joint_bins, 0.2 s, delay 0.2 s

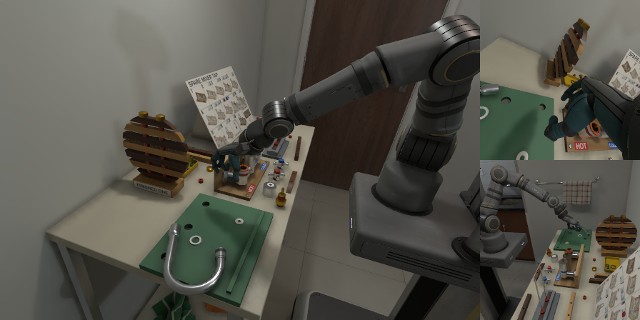R joints -73 30 -54 112 0 18 61, 515 171 122, 10 20 -97, 89 -45 0, 22, tips 14 15 91, 13 63 91, 6 37 62. Torso joints 573. Base. Camera 303 693 493, 27 -83 -49, -94 -34 6

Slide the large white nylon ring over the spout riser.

127 154 137 115 140 116 143 71 128 128 128 128 128 128 128 128 128 128 128 128 128
